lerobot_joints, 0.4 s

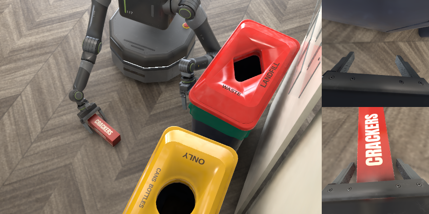R joints 39 1 31 54 -57 91, 625 -48 24, 22 67 -71, 95 -31 0, 100. L joints -5 33 132 13 -105 100, 390 394 215, 37 29 -88, 93 -12 35, 100. Torso joints 62. Camera 1461 661 1867, -50 -20 -84, -40 91 2
{"right_j1.pos": 38.5, "right_j2.pos": 0.8, "right_j3.pos": 30.9, "right_j4.pos": 53.6, "right_j5.pos": -57.0, "right_j6.pos": 91.0, "right_grip.pos": 91, "left_j1.pos": -4.8, "left_j2.pos": 33.0, "left_j3.pos": 132.4, "left_j4.pos": 13.2, "left_j5.pos": -104.8, "left_j6.pos": 100.1, "left_grip.pos": 91, "t1.pos": 61.6}

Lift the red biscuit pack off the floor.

{"right_j1.pos": 38.4, "right_j2.pos": 0.8, "right_j3.pos": 31.4, "right_j4.pos": 53.4, "right_j5.pos": -57.2, "right_j6.pos": 91.2, "right_grip.pos": 87, "left_j1.pos": -4.8, "left_j2.pos": 33.0, "left_j3.pos": 132.4, "left_j4.pos": 13.2, "left_j5.pos": -104.7, "left_j6.pos": 100.1, "left_grip.pos": 91, "t1.pos": 61.6}
